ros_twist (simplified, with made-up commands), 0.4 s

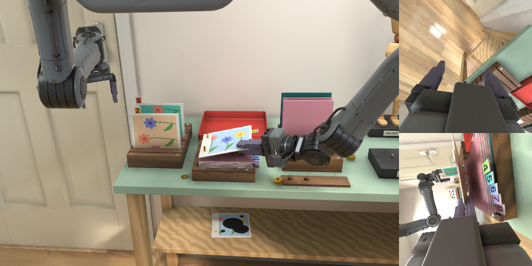R 206 -147 94, 41 89 -20, 1 -22 -98, 6. L 410 333 147, 0 0 -100, 50 -87 0, 94. Base. Camera -773 -166 599, 90 13 -43, 12 -99 -4

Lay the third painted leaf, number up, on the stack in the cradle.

right_twist: {linear: {x: 0.001, y: 0.000, z: -0.018}, angular: {x: 0.00, y: 0.00, z: 0.00}}
right_gripper: {position: 0.000}
left_twist: {linear: {x: 0.000, y: 0.000, z: 0.000}, angular: {x: 0.00, y: 0.00, z: 0.00}}
left_gripper: {position: 0.094}
cmd_vel: {linear: {x: 0.000, y: 0.000}, angular: {z: 0.000}}
